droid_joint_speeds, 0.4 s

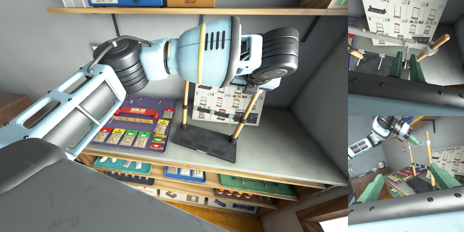R joints -4 46 29 109 146 -69 106, 362 -366 293, 40 90 18, 91 -40 -1, 101. L joints 116 3 -88 82 58 -85 -100, 571 -63 363, 72 -2 -69, -2 -100 1, 17. Torso joints 502. Base. Head 21 42. Camera 113 29 583, 69 26 -67, 35 -94 0

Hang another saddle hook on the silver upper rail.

[0.00, 0.00, 0.00, 0.00, 0.00, 0.00, 0.00, 0.08, 0.03, 0.44, 0.10, 0.64, 0.12, -0.25, 0.20, 0.85, 0.000, 0.000, 0.000, 0.000, 0.00, 0.00]
